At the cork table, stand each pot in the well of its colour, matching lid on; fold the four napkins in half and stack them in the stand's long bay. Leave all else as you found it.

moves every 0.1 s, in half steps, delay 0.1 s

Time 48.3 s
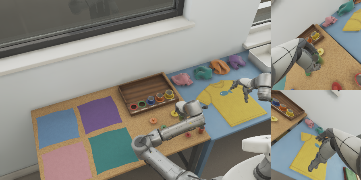C547 R655779507500600500463500593103t509490633i525612635m507613635r489613631e738774463 L569805490500600500537500407032t514474634i526426635m506426635r489453560e506781419

L433486538t501484496
L425494542t501484496
L423498542t501484496
L421498542t501484496
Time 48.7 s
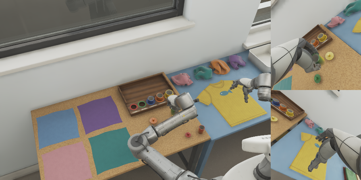C547 R655779507500600500463500593103t509490633i525612635m507613635r489613631e738774463 L555801498500600499537499407032t514474634i526426635m507426635r489453560e502776416

L423498542t501484496
L423498542t501484496
L423498544t501484496
L423498542t501484496
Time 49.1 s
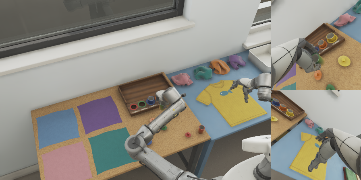C547 R655779507500600500463500593103t509490633i525612635m507613635r489613631e738774463 L539801508500600499537499407032t514474634i526426635m507426635r489453560e498774414

L423498542504500500500t501484496
L423498542t501484496
L423498542t501484496
L429504540t501484496
